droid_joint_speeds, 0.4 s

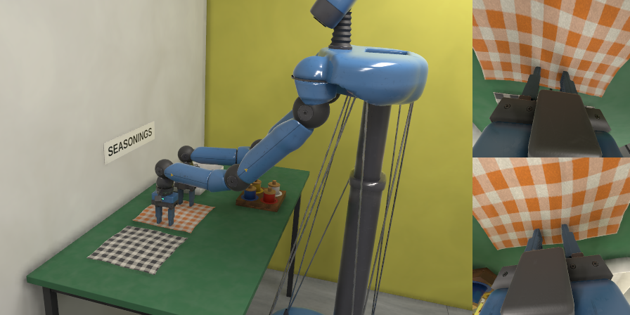R joints -14 36 54 0 -90 -75, 626 -81 814, 0 0 -100, 100 -1 0, 41. L joints -10 35 56 0 -91 -81, 629 119 813, 1 0 -100, -100 1 -1, 42. Torso joints 679. Base. Camera -88 1543 1614, 27 -91 -31, -95 -30 4

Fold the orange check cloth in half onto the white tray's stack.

[0.00, 0.01, -0.01, 0.00, 0.00, 0.00, 0.67, 0.00, 0.01, -0.01, 0.00, 0.00, 0.00, 0.67, 0.000, 0.000, 0.000, 0.000]
